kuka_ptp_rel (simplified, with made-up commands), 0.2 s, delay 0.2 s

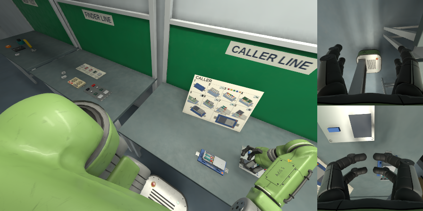R joints 20 -14 65 58 133 151 -75, 470 -275 81, 1 25 -97, -100 3 0, 12, tips 18 -14 130, 18 14 130, -18 14 130, -18 -15 131. L joints 93 -21 78 53 56 -143 137, 61 597 96, 0 0 -100, 99 -11 0, 126, tips 18 74 147, 18 -74 147, -18 -74 147, -18 74 147. Torso joints 709. Base. Camera 96 41 749, 53 32 -78, 52 -85 0

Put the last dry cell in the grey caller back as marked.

R: PTP_REL {A1 3.14, A2 8.90, A3 -6.77, A4 -4.93, A5 2.90, A6 -4.33, A7 -0.30}
R: GRIP(12.4)
